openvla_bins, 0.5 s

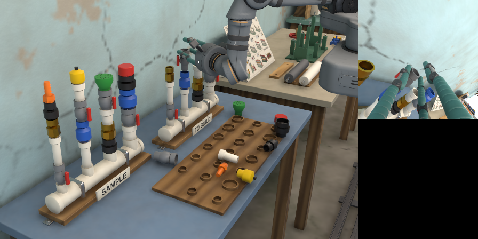R 25 -260 1486, -49 -37 79, 0 -91 -42, 41. Base. Camera 1504, 0 -90 -43

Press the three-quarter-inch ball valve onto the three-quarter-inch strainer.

128 131 129 128 128 128 72 128 128 128
